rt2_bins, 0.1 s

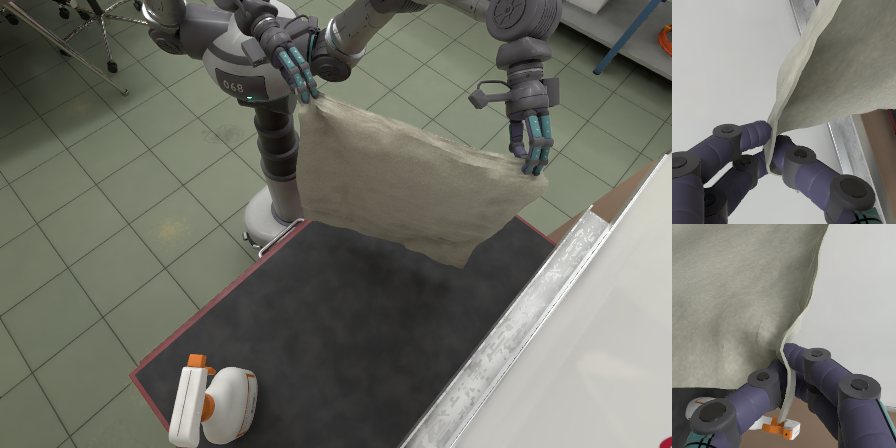R 311 212 1252, 64 69 -33, 23 24 94, 0, tips 0 -1 97, 8 3 98, -8 4 98. L 363 502 1254, 79 29 -54, -51 -19 -84, 0, tips 0 -2 96, 8 -11 95, -8 -5 98. Camera 653 327 1609, -41 -9 -91, -22 98 1

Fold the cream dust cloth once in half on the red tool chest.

0 128 128 132 130 124 128 255 128 128 128 128 128 128 128 128 128 128 129 132 129 124 128 254 128 128 128 128 128 128 128 128 128
